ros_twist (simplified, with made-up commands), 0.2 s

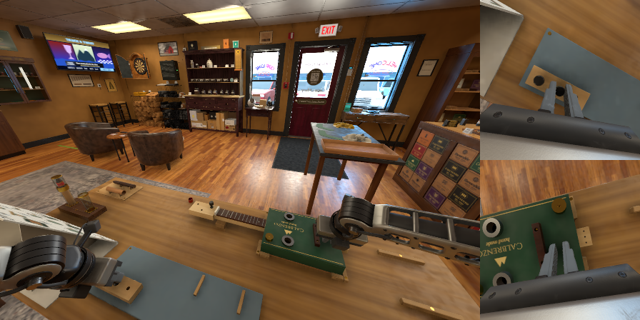R 521 -200 62, 42 -6 -91, -13 -99 0, 12. L 307 387 52, 36 4 -93, 13 -99 0, 16. Base. Camera 130 17 515, 88 16 -44, 18 -98 0

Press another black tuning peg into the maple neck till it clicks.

right_twist: {linear: {x: 0.000, y: 0.000, z: 0.000}, angular: {x: 0.00, y: 0.00, z: 0.00}}
right_gripper: {position: 0.012}
left_twist: {linear: {x: 0.002, y: 0.002, z: 0.151}, angular: {x: 0.00, y: 0.00, z: 0.00}}
left_gripper: {position: 0.000}
cmd_vel: {linear: {x: 0.000, y: 0.000}, angular: {z: 0.00}}
